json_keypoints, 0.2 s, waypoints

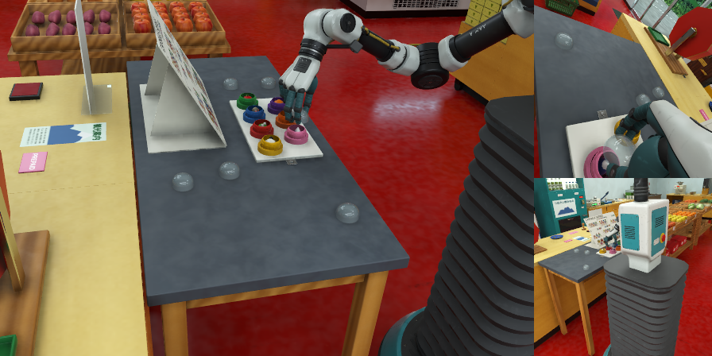R 496 -344 906, 0 0 -100, 71 70 0, 37, tips 15 20 124, 24 72 125, 5 73 125, -10 41 57, -22 41 52. Base. Camera 892 741 1463, -24 -80 -55, -97 25 5
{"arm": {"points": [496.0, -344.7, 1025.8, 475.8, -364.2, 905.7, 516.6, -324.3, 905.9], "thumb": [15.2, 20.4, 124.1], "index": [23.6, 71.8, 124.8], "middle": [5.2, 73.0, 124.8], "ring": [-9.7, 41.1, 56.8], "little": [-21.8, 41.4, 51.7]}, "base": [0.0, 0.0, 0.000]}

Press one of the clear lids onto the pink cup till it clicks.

{"arm": {"points": [495.8, -357.9, 1025.5, 480.8, -372.2, 905.4, 511.5, -342.7, 905.6], "thumb": [18.7, 61.5, 108.0], "index": [21.1, 51.2, 119.0], "middle": [5.2, 53.7, 117.3], "ring": [-9.8, 41.2, 56.6], "little": [-21.4, 41.3, 51.8]}, "base": [-0.1, 0.0, -0.001]}
